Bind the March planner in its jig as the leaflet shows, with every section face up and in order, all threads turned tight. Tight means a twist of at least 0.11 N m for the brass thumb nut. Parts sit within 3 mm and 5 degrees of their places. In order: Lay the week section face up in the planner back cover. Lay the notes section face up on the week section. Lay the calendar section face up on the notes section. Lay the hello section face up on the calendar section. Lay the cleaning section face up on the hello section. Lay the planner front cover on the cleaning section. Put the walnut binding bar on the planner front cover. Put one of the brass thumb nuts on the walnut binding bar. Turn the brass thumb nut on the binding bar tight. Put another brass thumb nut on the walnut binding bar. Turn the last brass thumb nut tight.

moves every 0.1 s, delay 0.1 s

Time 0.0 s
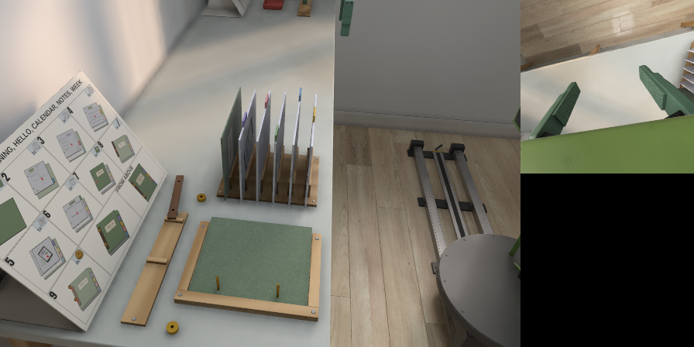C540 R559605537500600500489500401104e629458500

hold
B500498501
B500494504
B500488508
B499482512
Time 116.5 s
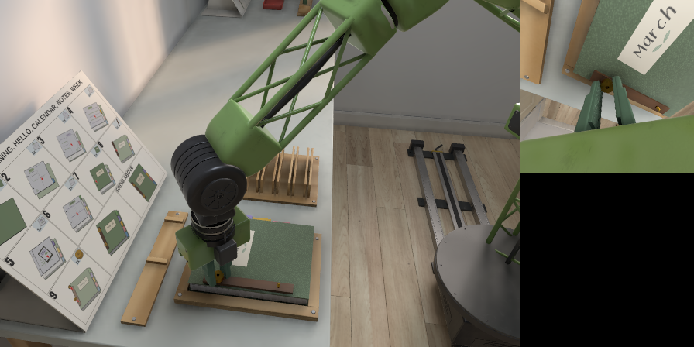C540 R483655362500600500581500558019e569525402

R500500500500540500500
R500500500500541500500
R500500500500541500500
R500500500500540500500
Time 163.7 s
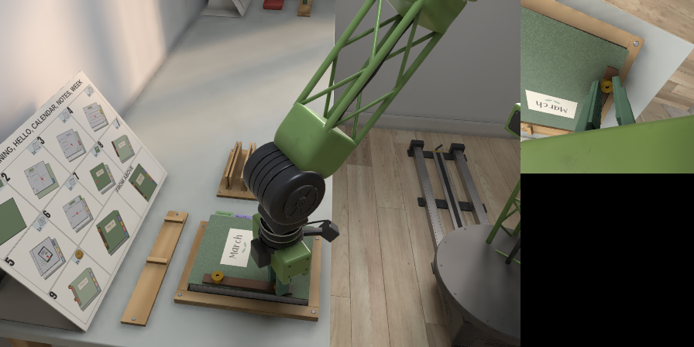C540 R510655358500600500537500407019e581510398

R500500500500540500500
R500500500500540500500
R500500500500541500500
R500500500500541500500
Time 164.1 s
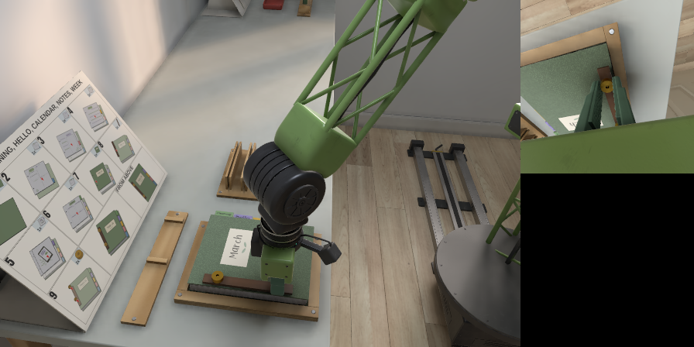C540 R509655358500600500478500402019e581510398

R500500500500540500500
R500500500500540500500
R500500500500540500500
R500500500500540500500
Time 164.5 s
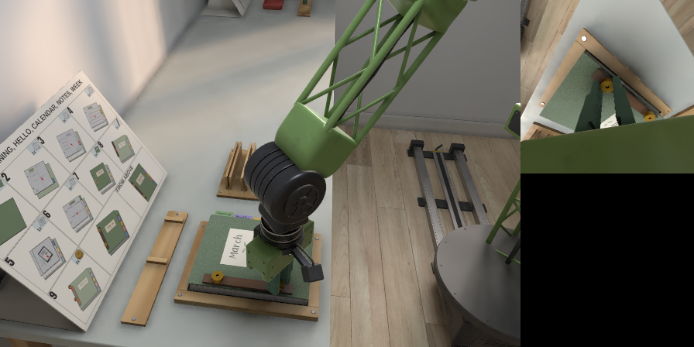C540 R509655358500600499427500432019e581510398

R500500500500541500500
R500500500500541500500
R500500500500541500500
R500500500500541500500
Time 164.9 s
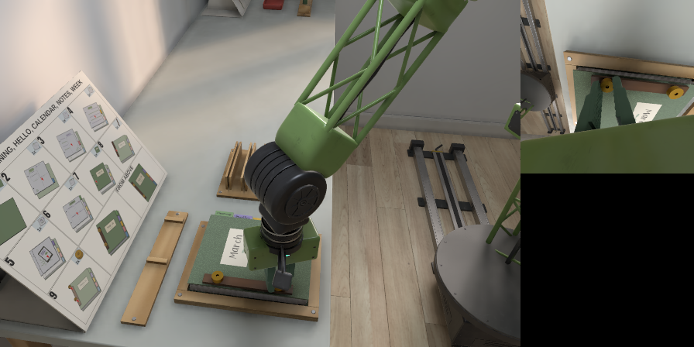C540 R509655358500600500401500484019e581510398

R500500500500538500500
R500500500500525500500
hold
hold
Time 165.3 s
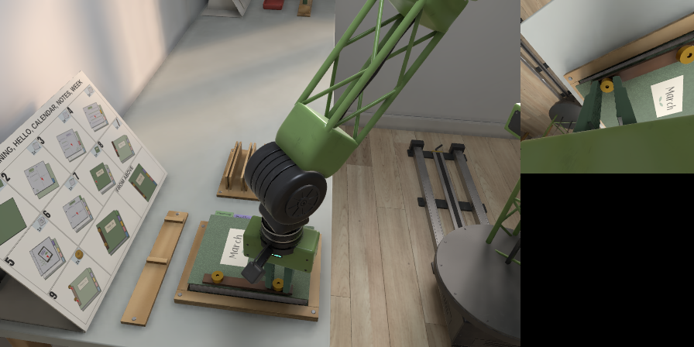C540 R510655358500600500406500533020e581510398

hold
hold
R500500500500500500510
hold
hold
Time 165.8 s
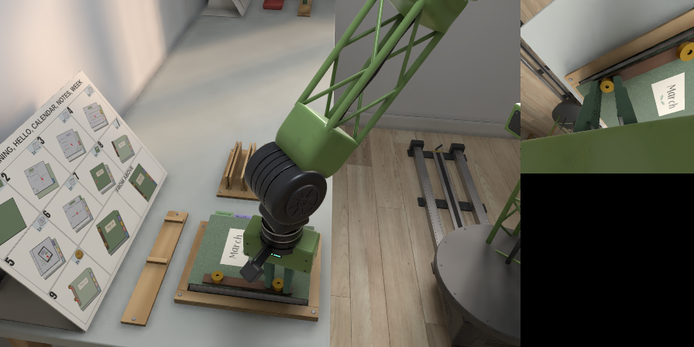C540 R510655358500600500406500534026e581510398

hold
R500494500500500500510
R500483500
R504467500
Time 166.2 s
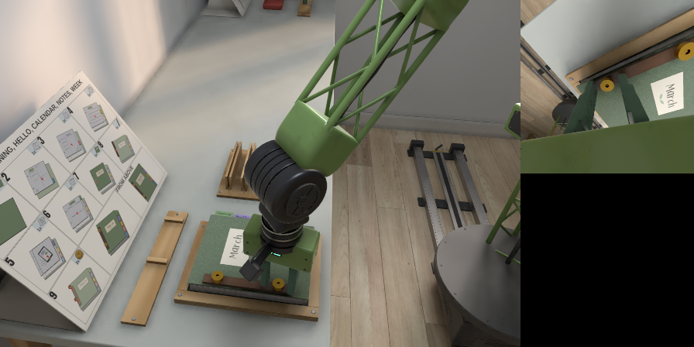C540 R509653358500600500406500534040e582510398

R510453499
R520446497500500500520
R528448495
R530458495
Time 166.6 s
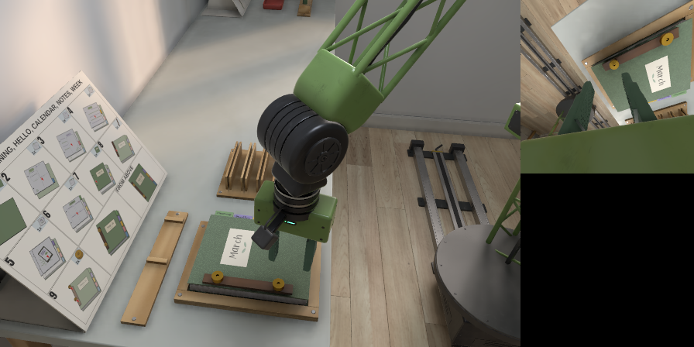C540 R515634357499600499406500534054e590498401

R524470497
R515484498
R507494499
hold
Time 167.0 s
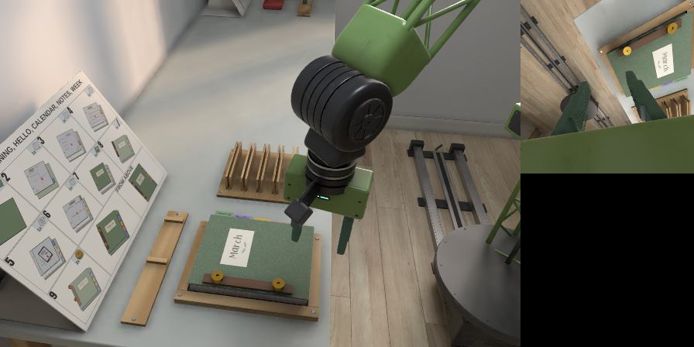C540 R524623356499600500406499534060e601487403

R500500500
hold
hold
hold
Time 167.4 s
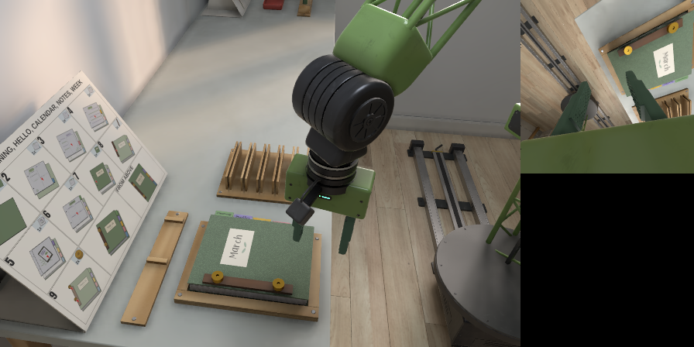C540 R524622356500600500406500534060e601486403

hold
hold
hold
hold
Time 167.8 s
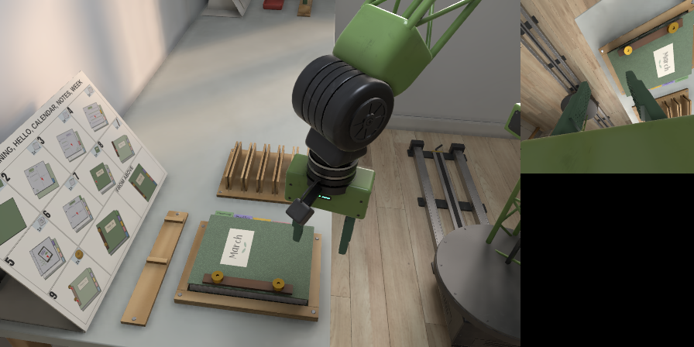C540 R524623356500600500406500534060e601487403

done
